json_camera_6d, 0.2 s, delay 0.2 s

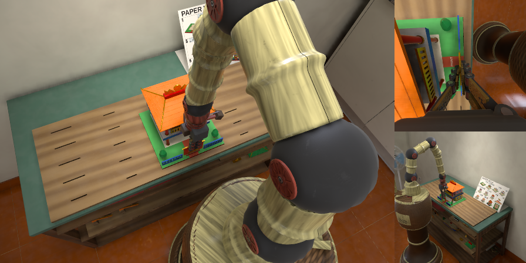R -13 49 981, -6 47 88, 42 81 -41, 3. Base. Camera 984, 6 -47 -88
{"arm": {"position": [-0.013, 0.049, 0.981], "rotation": [0.904, -0.351, 0.245, 0.424, 0.809, -0.407], "gripper": 0.003}, "base": [0.000, 0.000, 0.000]}

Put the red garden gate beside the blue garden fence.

{"arm": {"position": [-0.013, 0.051, 0.983], "rotation": [0.904, -0.351, 0.246, 0.425, 0.809, -0.407], "gripper": 0.000}, "base": [0.000, 0.000, 0.000]}
